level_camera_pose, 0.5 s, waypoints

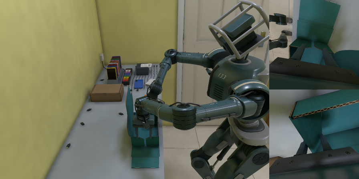R -9 824 1155, -43 90 -5, -2 -6 -100, 40. L -7 792 939, -2 100 2, -100 -3 7, 60. Base. Camera 874, -3 48 88, 100 7 0
R498706539457590495498494400040 L498698485498600502400497507060 B500500500

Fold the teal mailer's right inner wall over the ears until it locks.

R497712541450587502495500400027 L498700484499600501400499507060
